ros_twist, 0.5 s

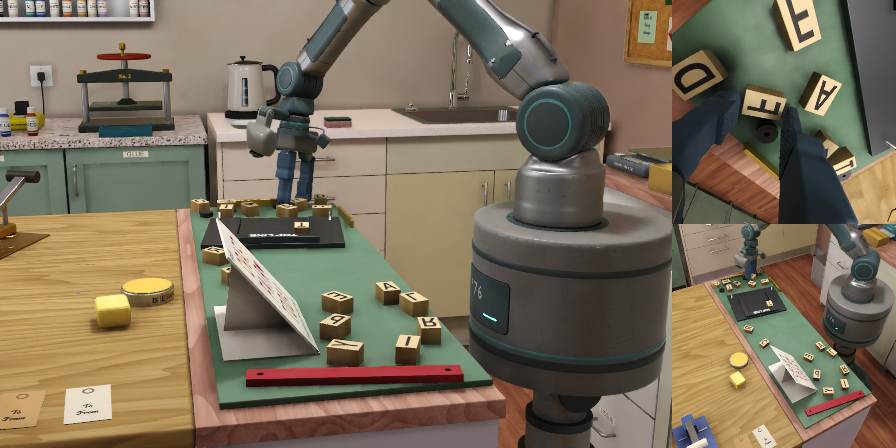R 408 -463 40, 16 11 -98, 81 55 19, 47. Base. Camera 817 1267 429, -28 -93 -24, -96 29 0

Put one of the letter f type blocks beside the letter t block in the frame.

twist: {linear: {x: 0.001, y: 0.000, z: -0.001}, angular: {x: 0.00, y: 0.00, z: 0.00}}
gripper: {position: 0.035}
cmd_vel: {linear: {x: 0.000, y: 0.000}, angular: {z: 0.000}}
